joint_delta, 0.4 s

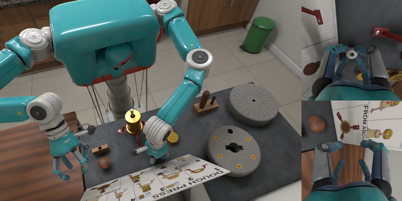R joints 71 68 -57 121 62 -80 119, 516 -247 167, 57 4 -82, 54 -77 34, 58, tips 0 -36 123, 36 0 123, 0 36 123, -36 0 123. L joints 86 18 -80 63 -92 81 -74, 526 22 24, 1 -1 -100, -70 -71 0, 22, tips 0 17 122, 17 0 122, 0 -18 122, -18 0 122. Torso joints 401. Base. Camera 772 -101 769, -55 23 -81, 38 92 0

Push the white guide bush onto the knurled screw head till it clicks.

R500500500500500500500499t500500500i500500500m500500500r500500500 L564536536545544565524485t500489494i483500491m500517491r516500491 B500500500
